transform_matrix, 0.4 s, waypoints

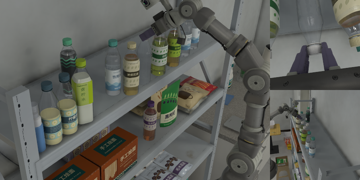R 491 67 1978, 76 11 -64, -14 99 0, 32. Camera -264 1122 2520, 52 -68 -52, -79 -62 3
matrix: -0.634 -0.142 0.760 0.491 -0.090 0.990 0.110 0.067 -0.768 0.001 -0.640 1.978; gripper: 0.032

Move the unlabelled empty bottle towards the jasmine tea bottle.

matrix: -0.633 -0.147 0.761 0.490 -0.094 0.989 0.113 0.067 -0.769 0.000 -0.639 1.972; gripper: 0.000
